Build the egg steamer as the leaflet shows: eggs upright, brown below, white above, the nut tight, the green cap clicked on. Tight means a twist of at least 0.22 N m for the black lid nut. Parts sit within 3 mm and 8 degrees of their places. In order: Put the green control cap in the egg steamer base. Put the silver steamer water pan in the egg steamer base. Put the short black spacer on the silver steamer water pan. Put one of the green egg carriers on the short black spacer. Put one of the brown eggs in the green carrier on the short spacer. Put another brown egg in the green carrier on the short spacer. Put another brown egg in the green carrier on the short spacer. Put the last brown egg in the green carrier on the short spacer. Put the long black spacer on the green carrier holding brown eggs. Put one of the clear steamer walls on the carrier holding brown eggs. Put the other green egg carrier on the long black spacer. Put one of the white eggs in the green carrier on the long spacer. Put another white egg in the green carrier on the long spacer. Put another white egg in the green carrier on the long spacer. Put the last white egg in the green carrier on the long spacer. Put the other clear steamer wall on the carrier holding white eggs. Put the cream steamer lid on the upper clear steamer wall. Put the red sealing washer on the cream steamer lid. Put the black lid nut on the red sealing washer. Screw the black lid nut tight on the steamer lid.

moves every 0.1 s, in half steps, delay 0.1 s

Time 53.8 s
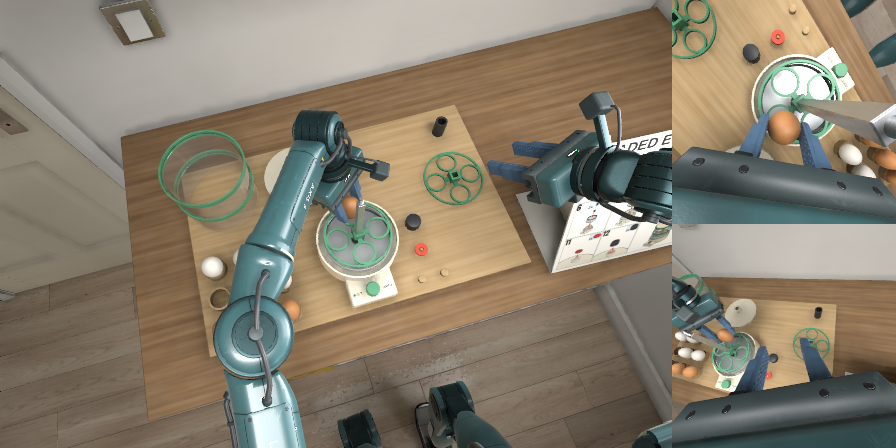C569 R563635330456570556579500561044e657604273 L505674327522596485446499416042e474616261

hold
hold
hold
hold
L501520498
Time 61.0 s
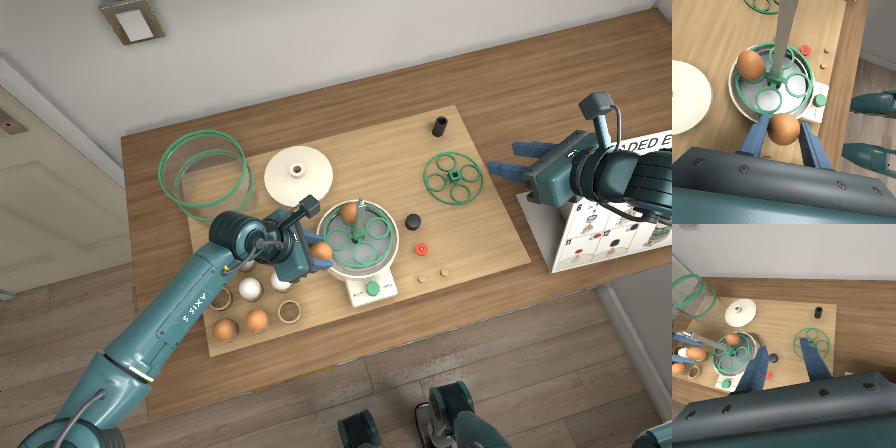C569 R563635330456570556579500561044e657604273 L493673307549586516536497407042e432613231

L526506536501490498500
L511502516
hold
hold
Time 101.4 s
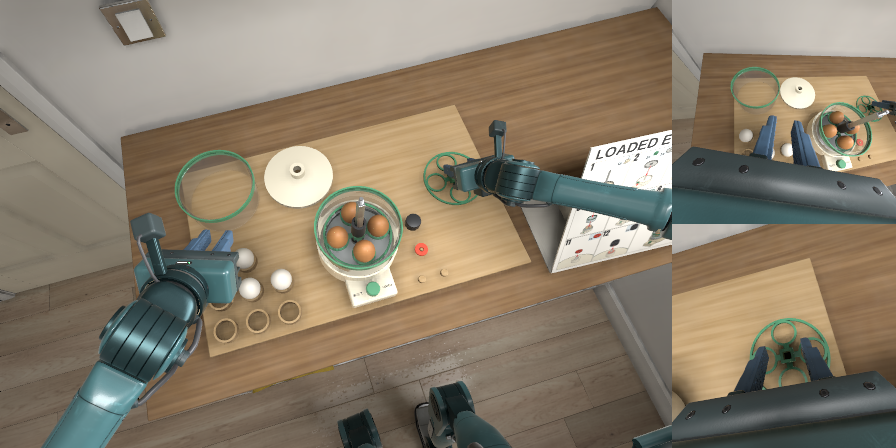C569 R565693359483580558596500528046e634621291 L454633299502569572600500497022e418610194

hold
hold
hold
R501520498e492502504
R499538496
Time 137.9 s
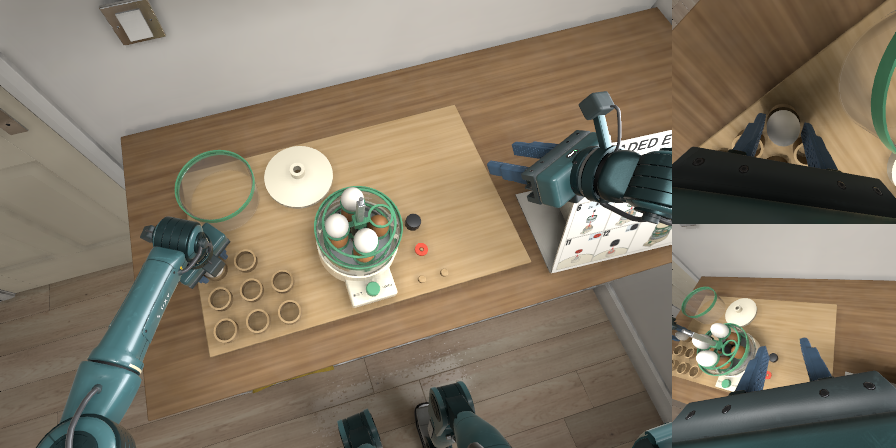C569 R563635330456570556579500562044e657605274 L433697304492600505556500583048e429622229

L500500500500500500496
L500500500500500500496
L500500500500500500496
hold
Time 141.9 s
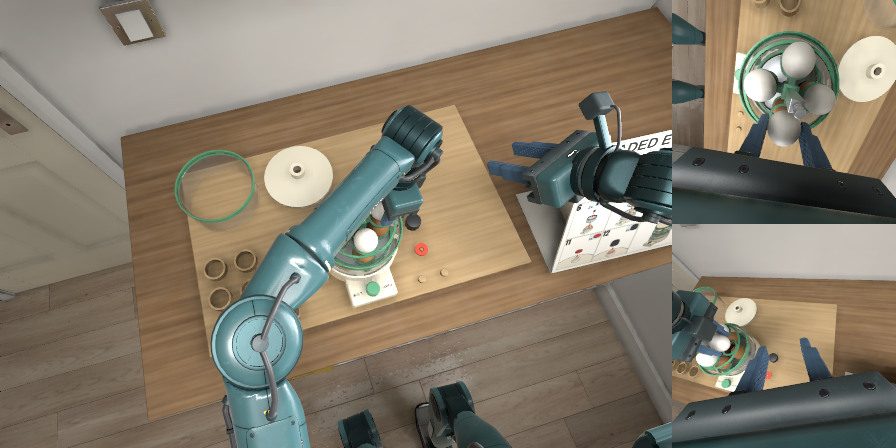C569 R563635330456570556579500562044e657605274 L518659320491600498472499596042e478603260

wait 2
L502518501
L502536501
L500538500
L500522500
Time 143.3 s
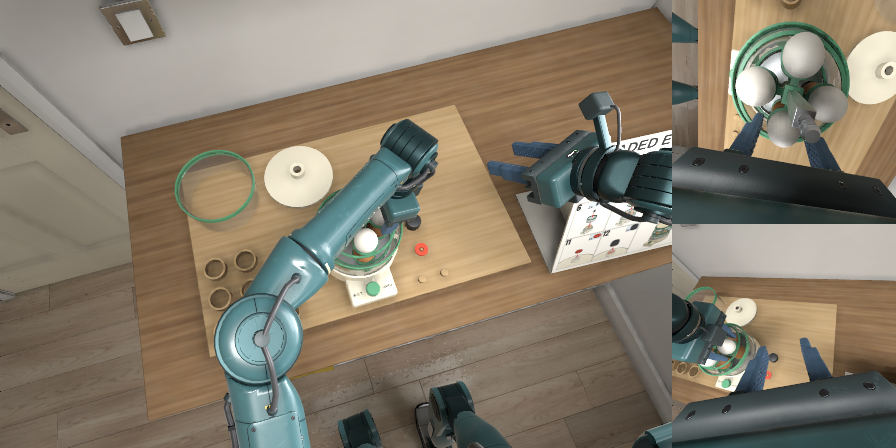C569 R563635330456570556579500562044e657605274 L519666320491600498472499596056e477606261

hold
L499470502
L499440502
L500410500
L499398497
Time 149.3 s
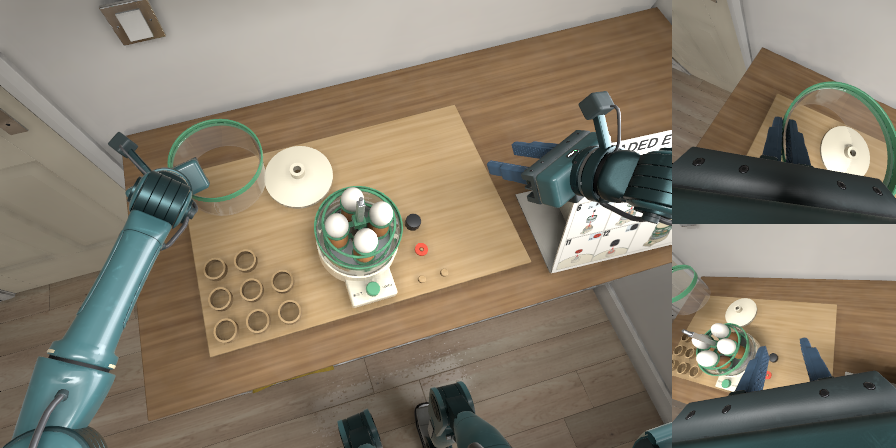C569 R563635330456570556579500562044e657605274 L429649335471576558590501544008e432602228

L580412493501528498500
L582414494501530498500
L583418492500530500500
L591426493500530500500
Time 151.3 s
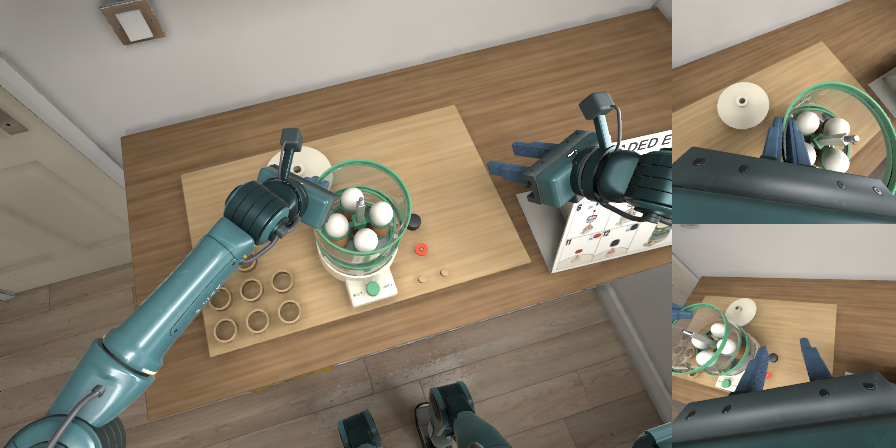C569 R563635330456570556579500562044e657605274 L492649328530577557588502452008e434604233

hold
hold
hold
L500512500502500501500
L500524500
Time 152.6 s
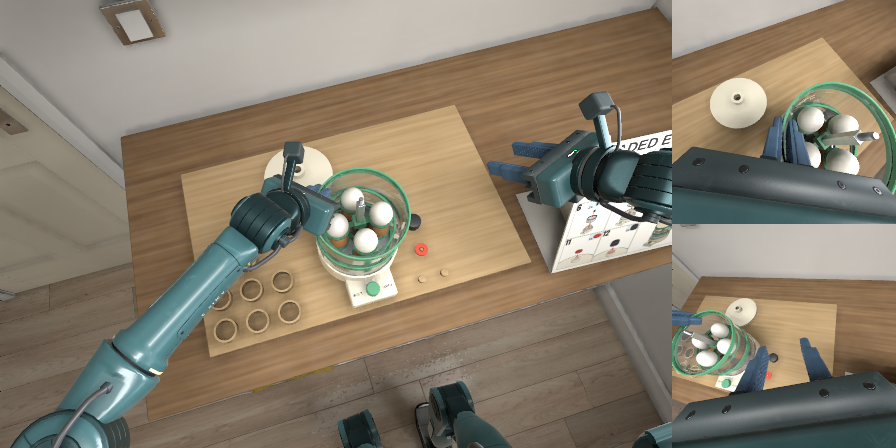C569 R563635330456570556579500562044e657605274 L492656328532576557587500452008e434608233

L497508501497500495500
L495508503497500495500
L495506503
hold
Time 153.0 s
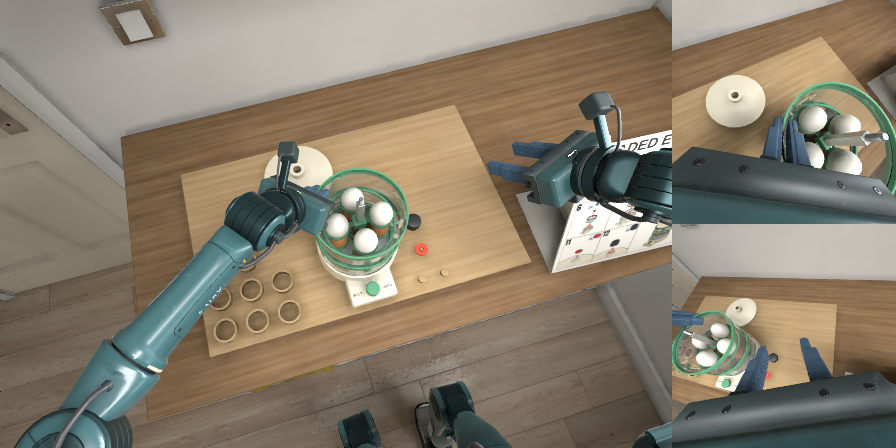C569 R563635330456570556579500562044e657605274 L492658328535576555587495452008e433610233

hold
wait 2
L500502500502500501515
hold
hold
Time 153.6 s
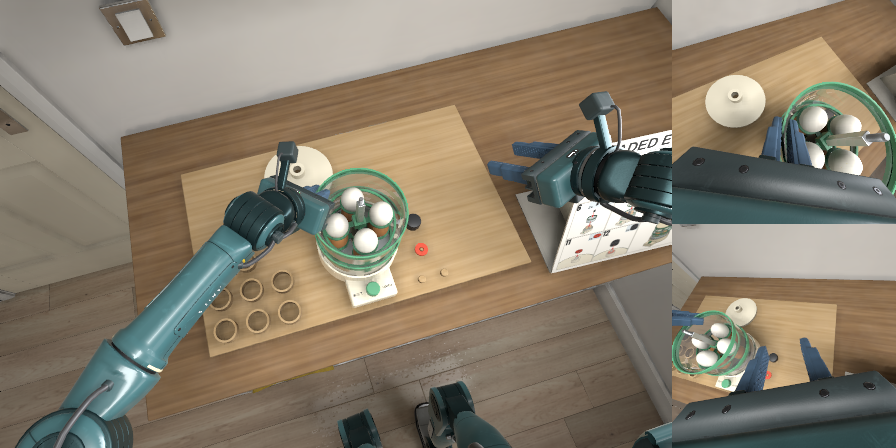C569 R563635330456570556579500562044e657605274 L491658328535576556587496452014e433610233

hold
hold
hold
L500470500499500502532
L498444506500500500500
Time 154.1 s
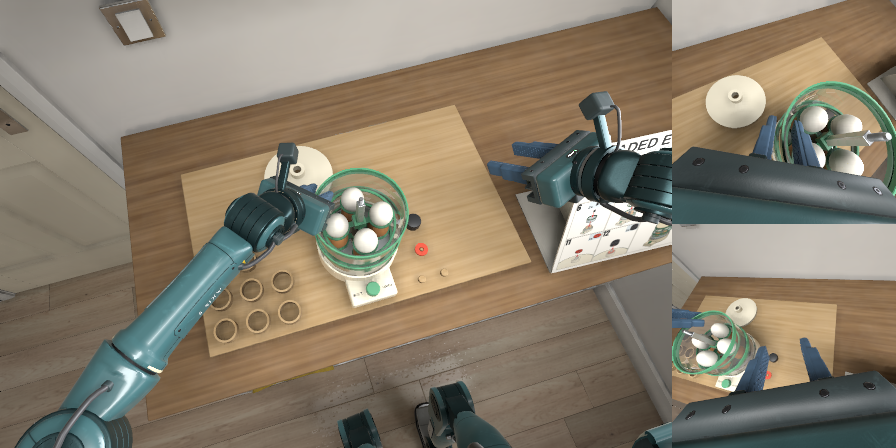C569 R563635330456570556579500562044e657605274 L491658328535575556587496452023e433610233

L485440533507496498500
L470462564512490496500
L459504583515484494500
L460544586519482494500
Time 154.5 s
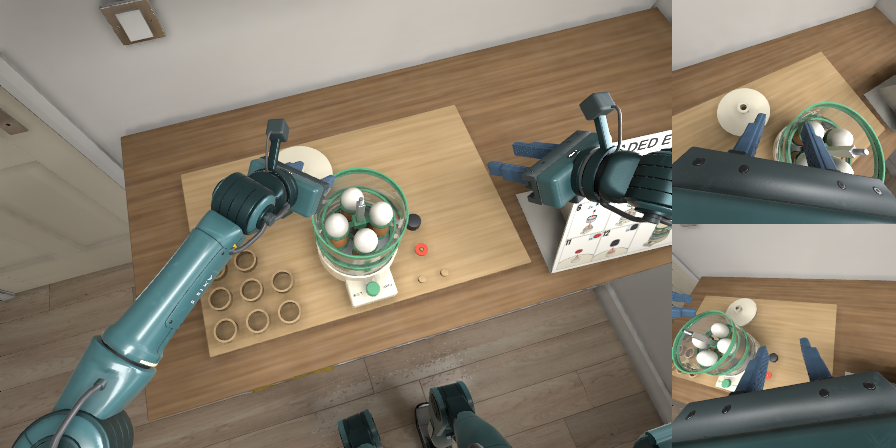C569 R563635330456570556579500562044e657605274 L488648335533573560589497454054e435608234

L464576576521482494500e516544527
L467590565521482494500
L471598556520484496500
L475600551520484496500
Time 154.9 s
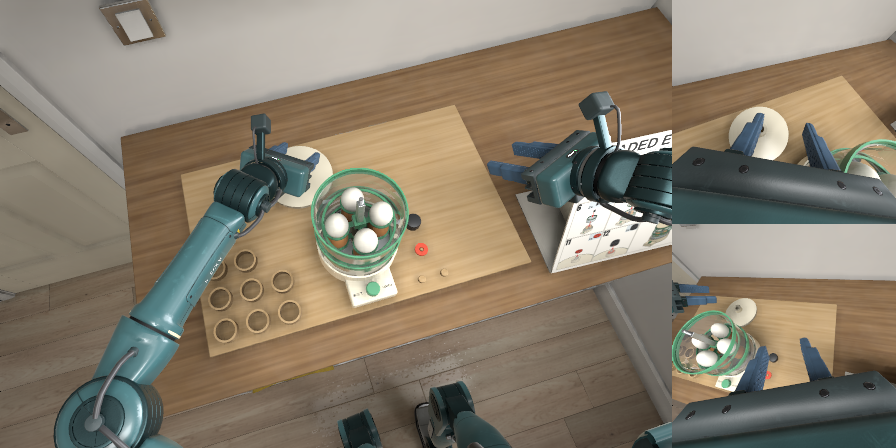C569 R563635330456570556579500562044e657605274 L481661351528562573594498465055e439617240

L480596542518486498500
L485586531513490498500
L490566518509494499500
L495544509504496499500
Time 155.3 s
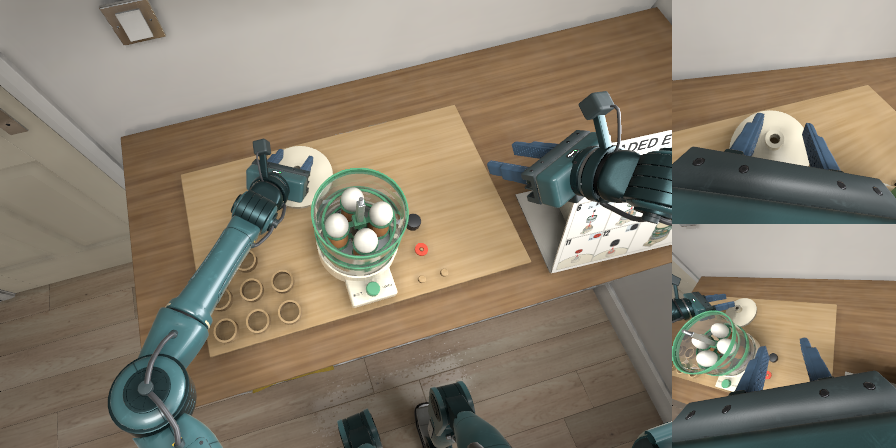C569 R563635330456570556579500562044e657605274 L477680360522553582597500474055e444629245

L497522503
hold
hold
hold
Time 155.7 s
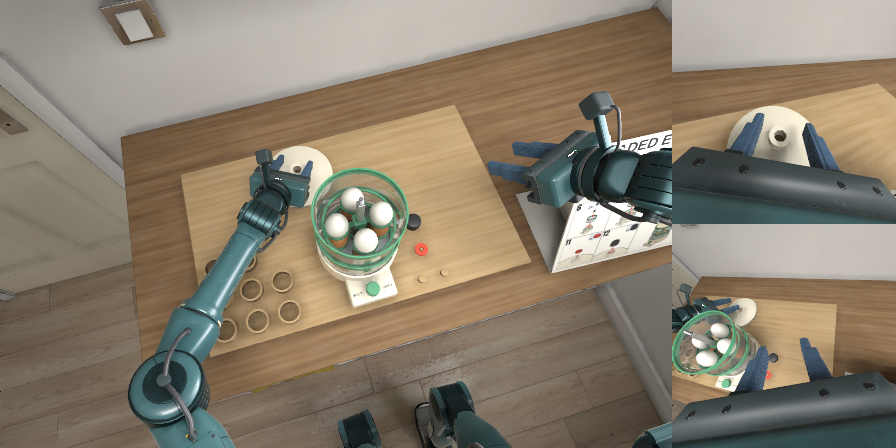C569 R563635330456570556579500562044e657605274 L476686361521551583597500476055e446633246

hold
L500520500
L500538500
L501542498
L501530498e509510505
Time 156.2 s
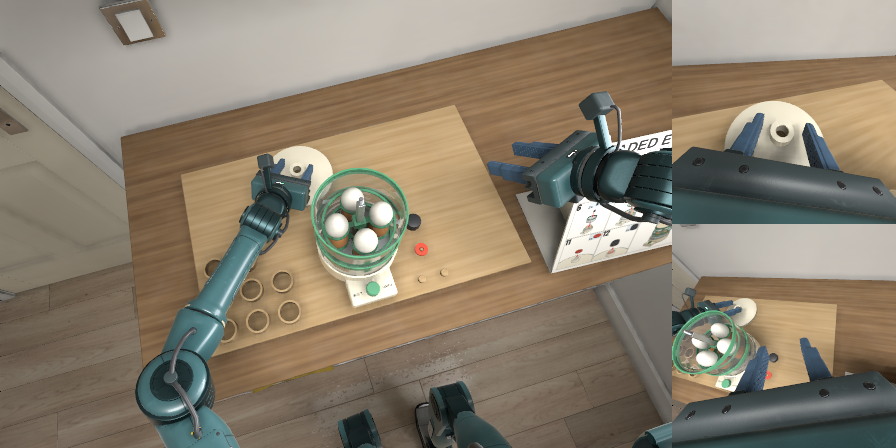C569 R563635330456570556579500562044e657605274 L476691361521551583597500476055e447635246

L503516499e506500502
Le503500503
hold
hold
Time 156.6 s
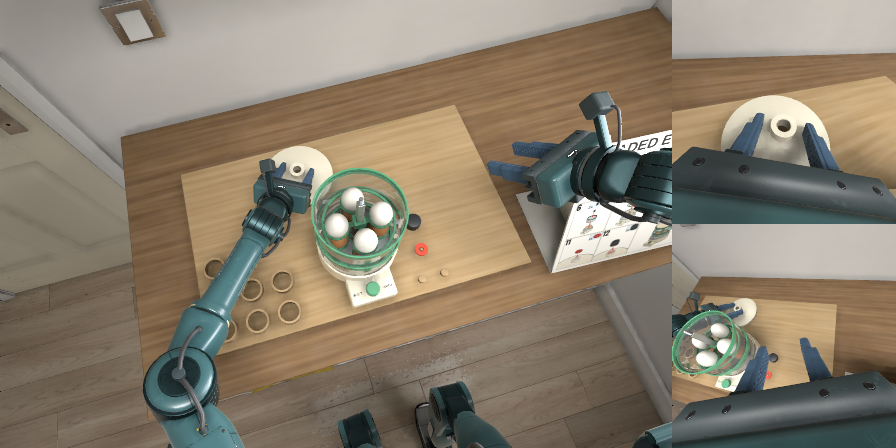C569 R563635330456570556579500562044e657605274 L476694361521551583597500476055e448637247

hold
L498500499500500500460
L498500499500500500460
L500500500500500500460
L500500500500500500460
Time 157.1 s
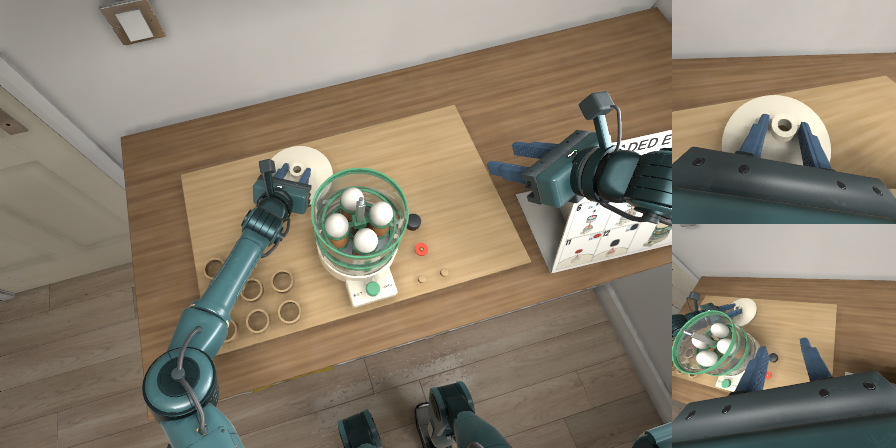C569 R563635330456570556579500562044e657605274 L476694361521551583597500476037e448637247

hold
hold
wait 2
L500472500
L500442500
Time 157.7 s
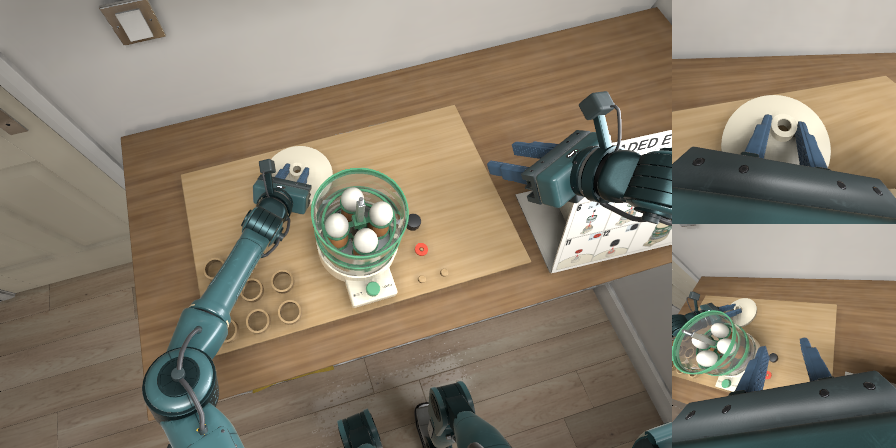C569 R563635330456570556579500562044e657605274 L476694361521551583597500476034e448637247

L503410499
L506394494
L510386489500498500500
L511388485500496500500e476442483
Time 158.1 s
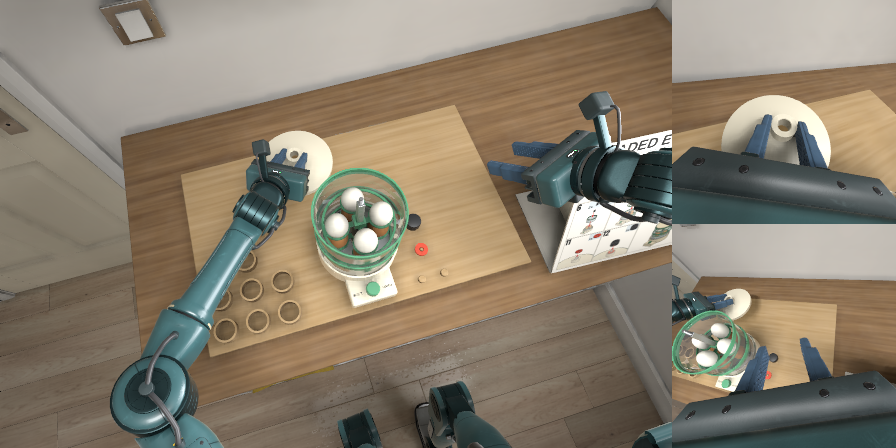C569 R563635330456570556579500562044e657605274 L476674360520551583597500476034e443629244

L515390480500494500500e482440483
L519392475500494500500e485442482
L523394470500494500500
L526394467500494500500
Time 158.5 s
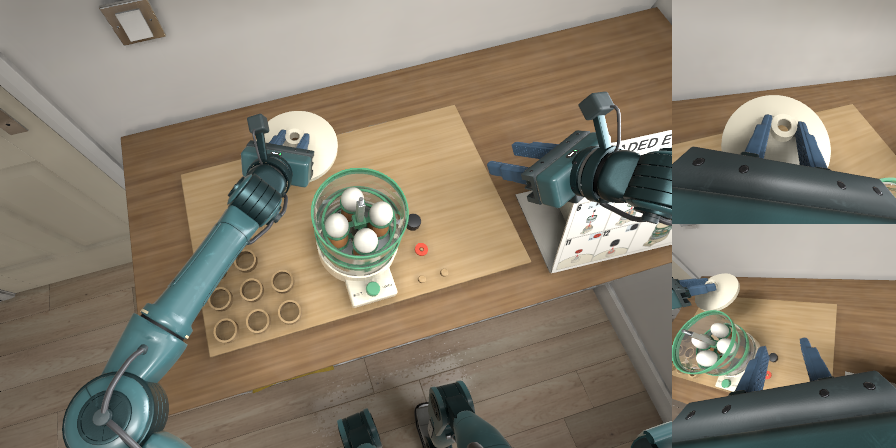C569 R563635330456570556579500562044e657606274 L480651355517551584598500480034e439617240

L532402460500494500500
L540412450500494500500
L551434435500494500500
L560458423500492500500e492466480
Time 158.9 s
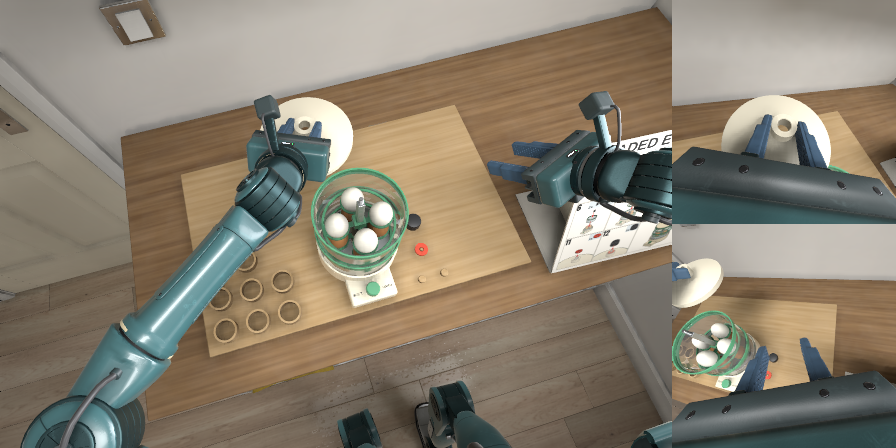C569 R563635330456570556579500562044e657606274 L487631346512551585599501485034e437607237

L566482417500492500500e498474489
L569496416500494500500e500482494
L563508420500494500500e504490501
L555510430500494500500e508490507
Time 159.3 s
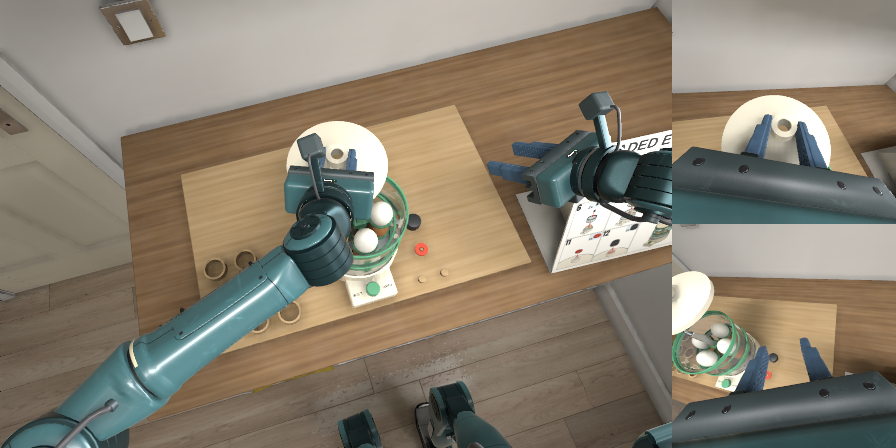C569 R563635330456570556579500562044e657605274 L501628328508550586600501490034e436602234

L543510449e510492508
L528508467498498499500
L513504486
hold
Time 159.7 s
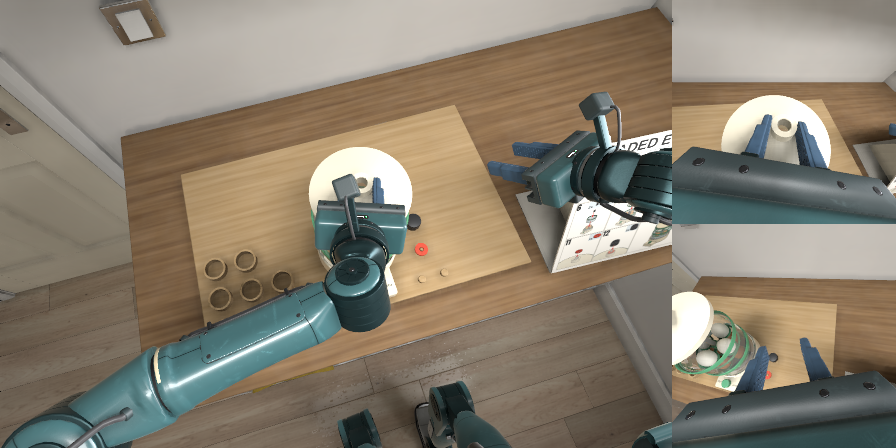C569 R563635330456570556579500562044e657606274 L509629318506551586600500493034e438600235

hold
hold
hold
L500520500
L499540497
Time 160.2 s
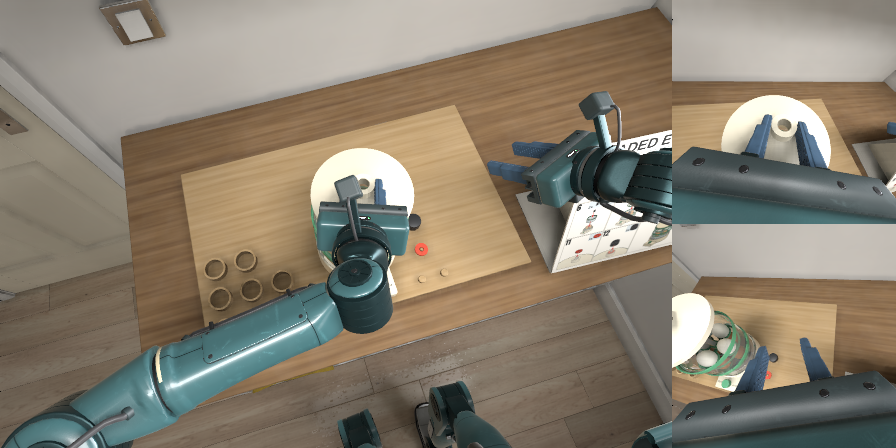C569 R563635330456570556579500562044e657605274 L509629318506551586600500493034e438600235

L499550497
L500550500
L500550500e499526508
L500546500e500520506
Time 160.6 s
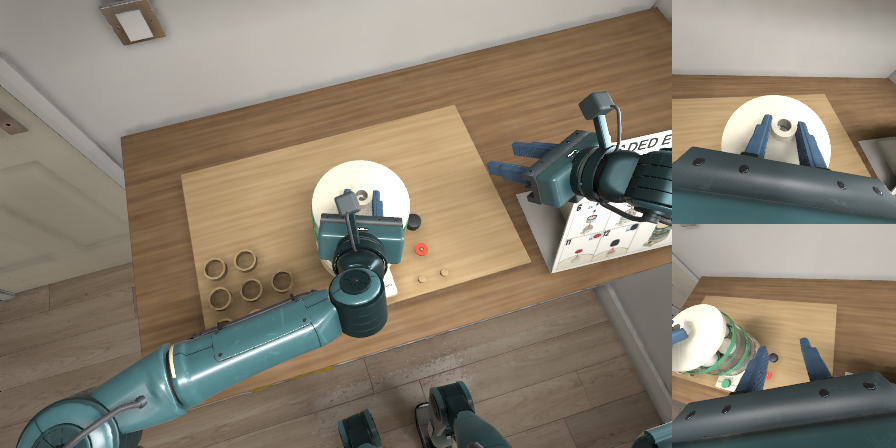C569 R563635330456570556579500562044e657605274 L509640318506551586600500493034e438605237

L500534500
L501524498
hold
L500504500
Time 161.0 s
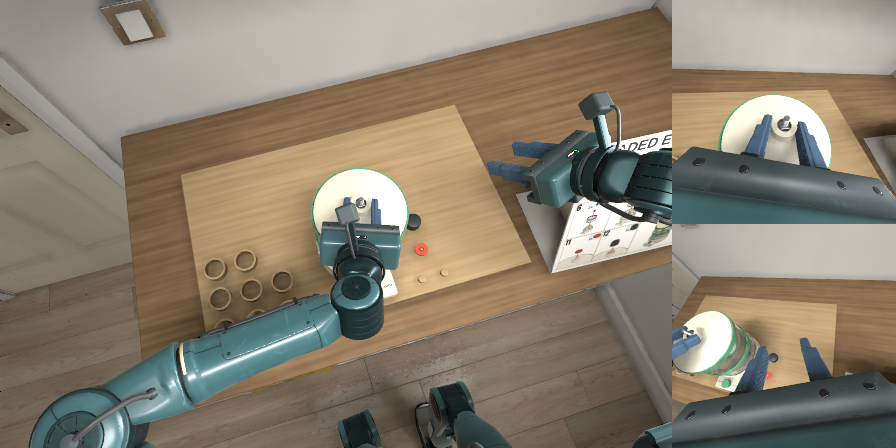C569 R563635330456570556579500562044e657605274 L509646318506550586600500493034e437609238

hold
hold
L500504500500500500520
hold
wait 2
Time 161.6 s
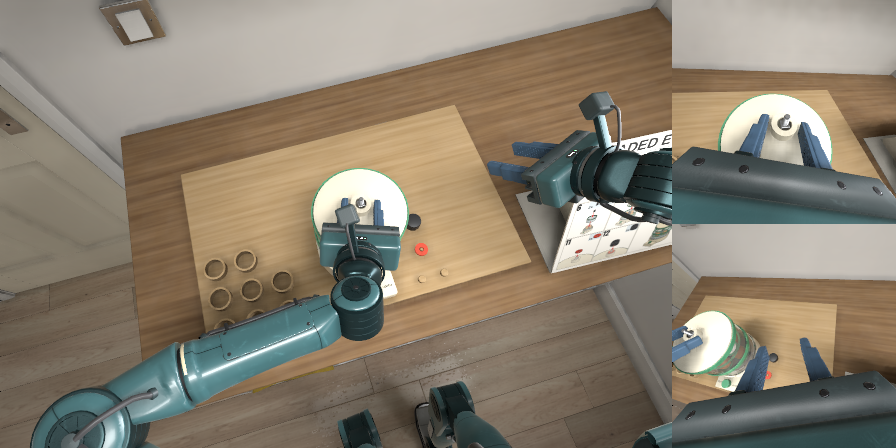C569 R563635330456570556579500562044e657605274 L509647318506550586600500493046e437610238

hold
hold
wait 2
R491524495498500499500 L498482480
R481550487495500496500 L489466463
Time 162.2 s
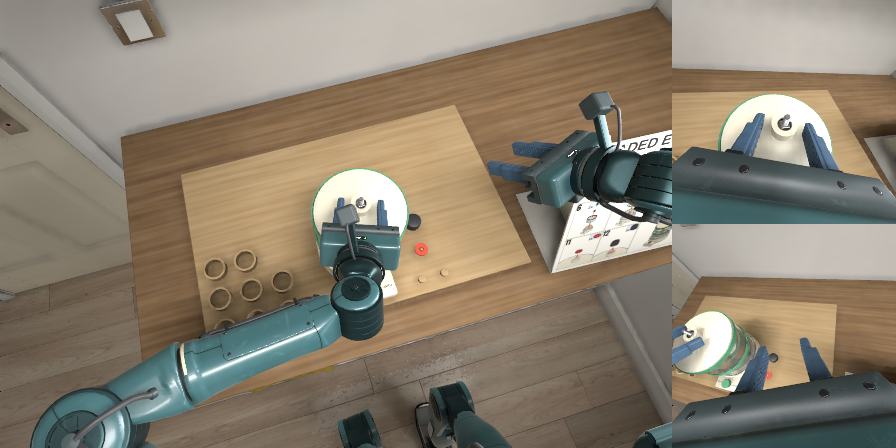C569 R563635330456570556579500562044e657605274 L509647318506550586600500493054e437610238

R471576480492502493500 L461460453496500501500
R465588478490502492500e469508530 L431466454491498501500e452476425
R464598475488502492500e464512532 L409474463489498501500e448482411
R464598475490500492500e459520535 L399482474487498500500
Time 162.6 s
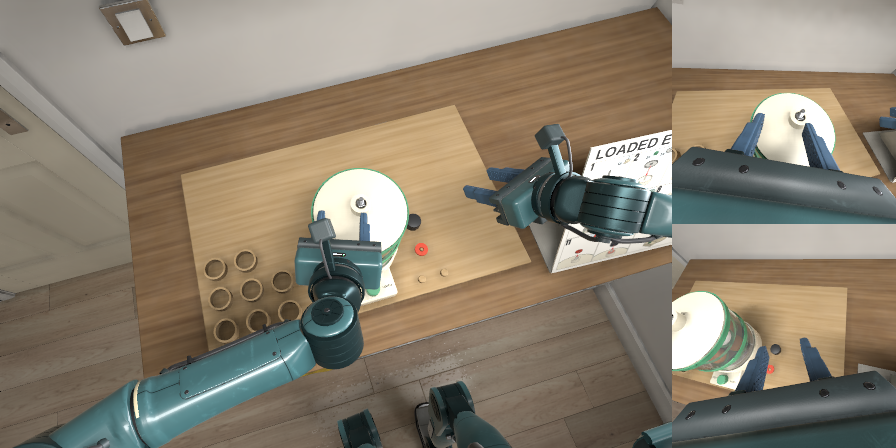C569 R557652326460576552579500561044e652607278 L498639308505553584600500494054e431606228

R464600475490500492500e454524535 L397486480487498502500
R464600475488502492500e450526536 L394488481487498502500
R464598475488502492500e446528535 L395488479487498500500
R464596475490502492500 L397488480487498500500
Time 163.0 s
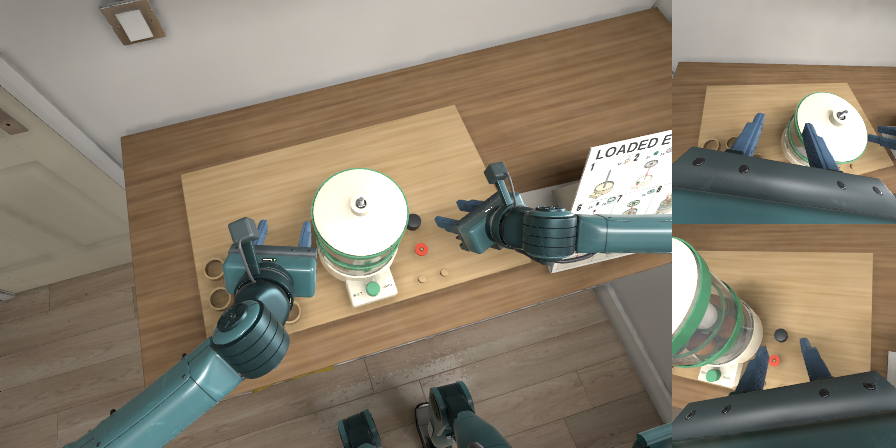C569 R549673320465582546580500560044e643612286 L476636304503561579600501495054e422606208

R468588476492500493500 L406488483487498500500
R473574480491500495500 L418490485489498501500
R479554487493500496500 L441494488493498502500
R486534491 L460494493495498503500
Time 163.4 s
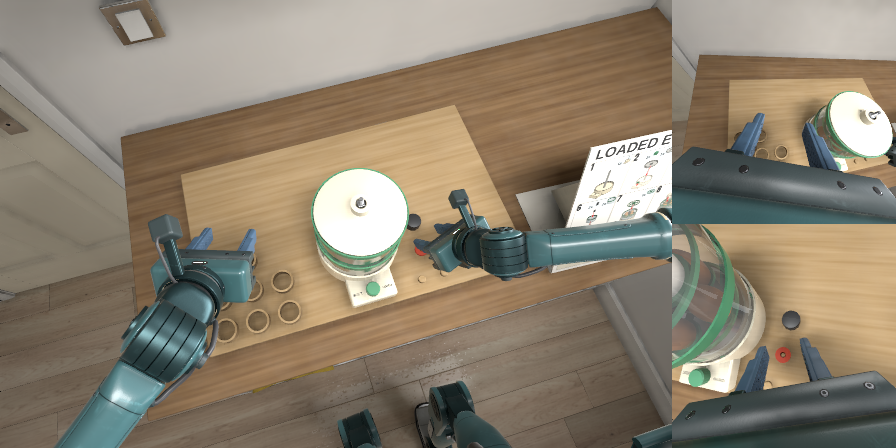C569 R543691315470587540580500560044e630621292 L456633300502568573600500497054e418610194

R496516494 L480496497
hold
R500500500
hold
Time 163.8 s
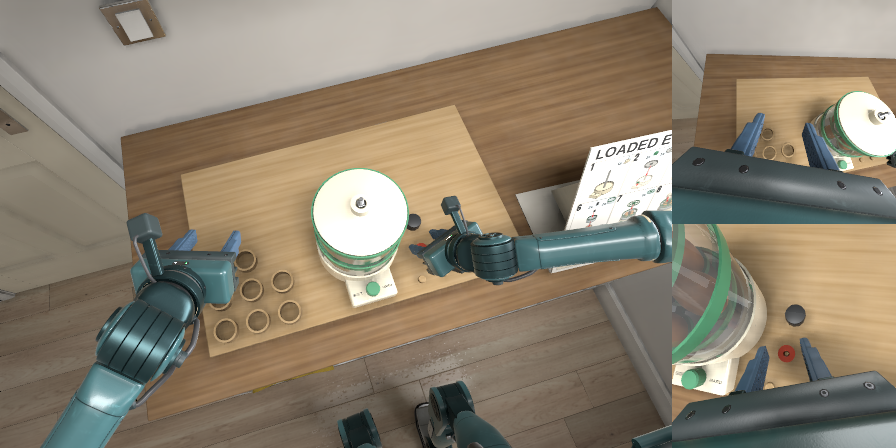C569 R542693315470587540580500560044e629622292 L454633299501569573600501497054e418610193

hold
hold
R500520500498502499500
R500538500e491514503
R498540499
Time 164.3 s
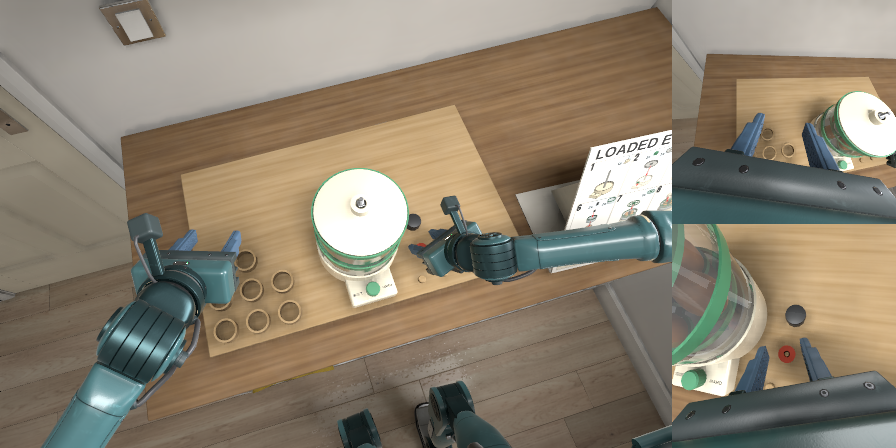C569 R542695315471587539580500559044e629623292 L454633299501569573600501497054e418610193

R499530497
R501516498
R500506500
hold
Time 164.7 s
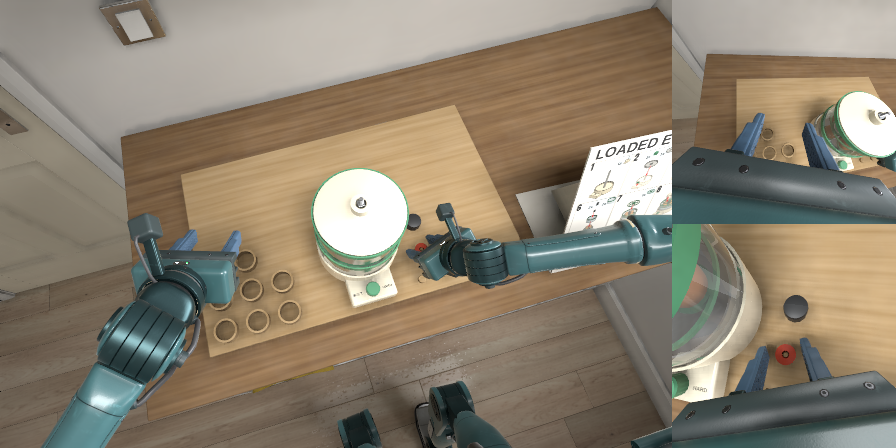C569 R542701314471587539581500559044e627626293 L454633299501569573600501497054e418610193

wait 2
R500500500500500500460
R500500500500500500460
R500500500500500500460
R500500500500500500466
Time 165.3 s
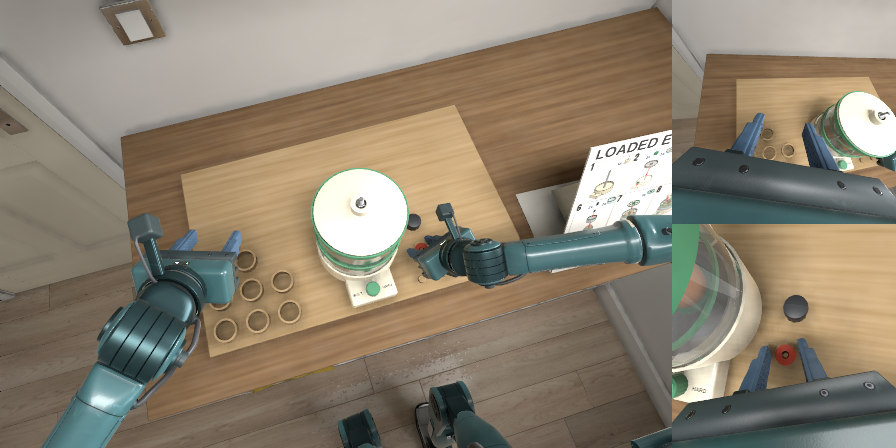C569 R542701315471587539581500559033e627626293 L454633299501569573600501497054e418610193

hold
hold
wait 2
R500470500
R500438500
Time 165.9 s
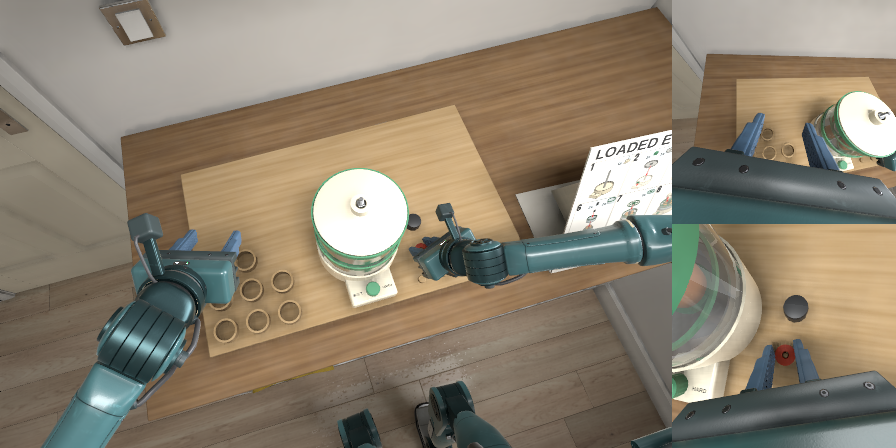C569 R542701315471587539581500559027e627626293 L454633299501569573600501497054e418610193

R500408500e512446496 L501500498
R501394498e511436493
R500382500
R500384500
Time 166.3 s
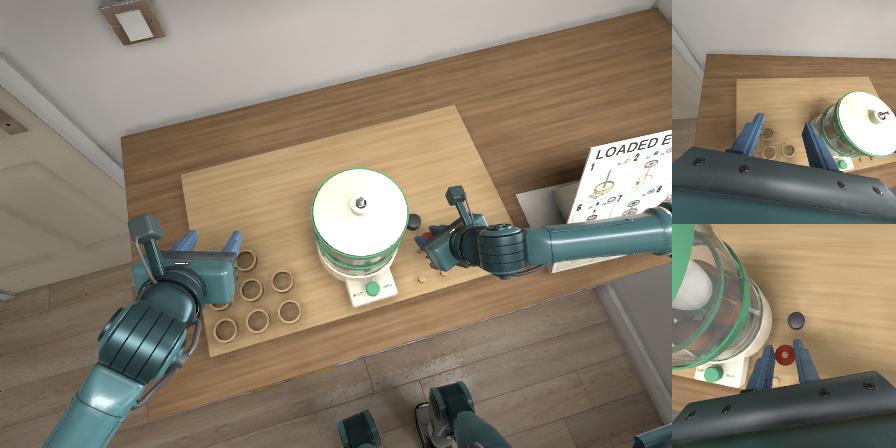C569 R542681315471587539581500559027e630616292 L454633299501569573600501497054e418610193

R491384501
R480388502e487444494
R456398504e460444501
R432410507
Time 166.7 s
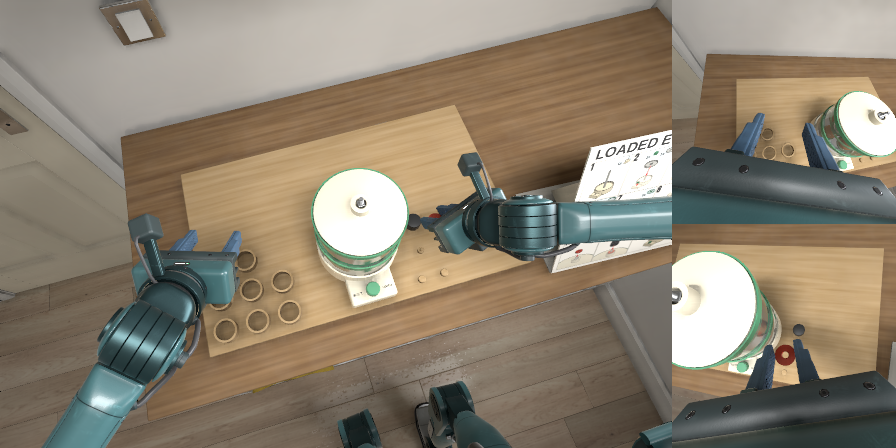C569 R539657315471587539581500559027e630605290 L454633299501569573600501497054e418610193

R410432510
R398450510
R400462508
R411468508
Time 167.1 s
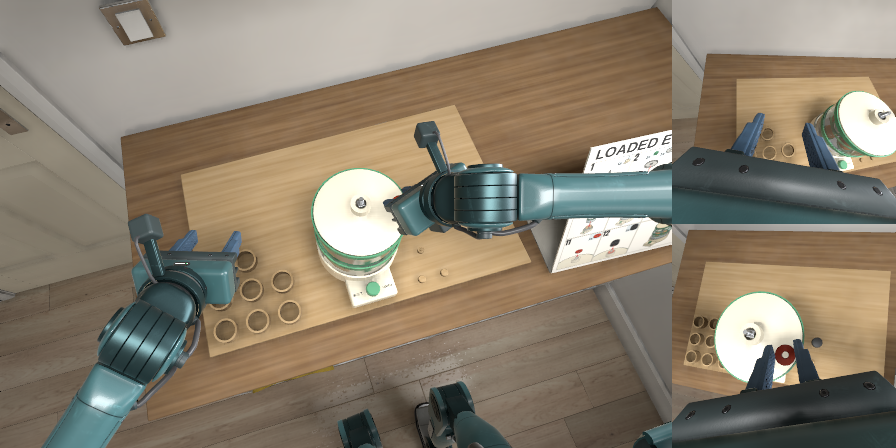C569 R517642318472588539581500559027e608596292 L454633299501569573600501497054e418609193

R434478507
R456486504
R480492504
hold
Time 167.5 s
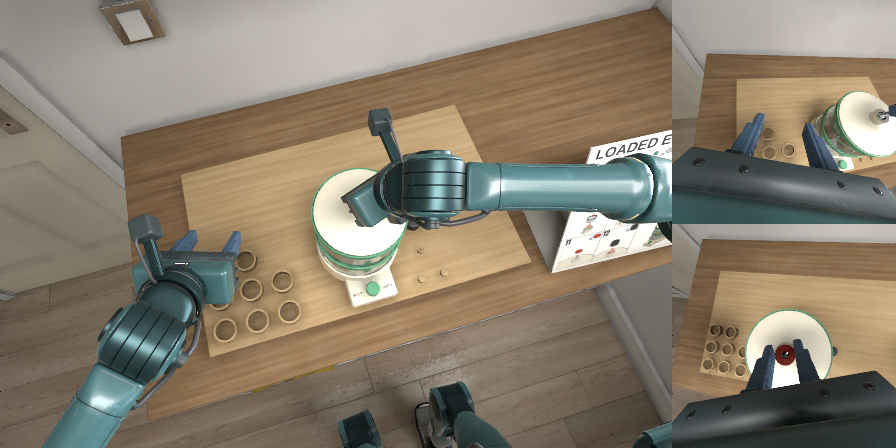C569 R507639318471587539581500559027e598595291 L454633299501569573600501497054e418609193

hold
hold
hold
R500512500500498500500
R500520500
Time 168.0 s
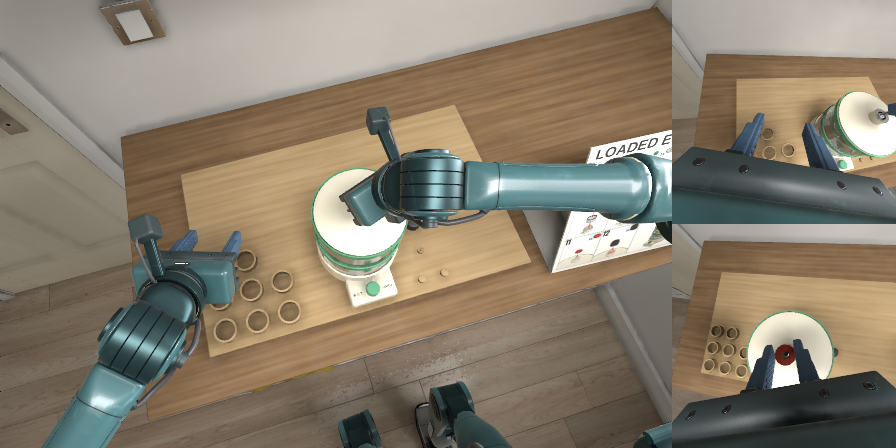C569 R507639319471587540581500559027e597594291 L454633299501569573600501497054e418609193

R500522500
R500516500
R500510500
hold
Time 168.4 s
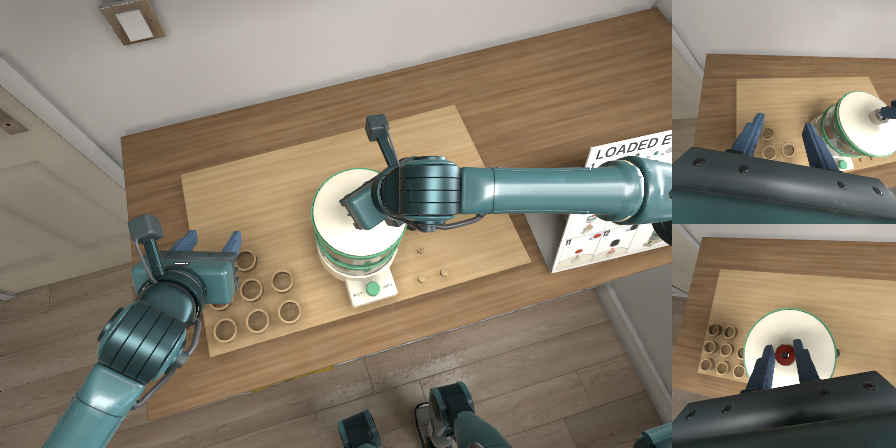C569 R507643319471587539580500560027e598596292 L454633299501569573600501497054e418610193

hold
hold
R498506499
R498512499
R500516500
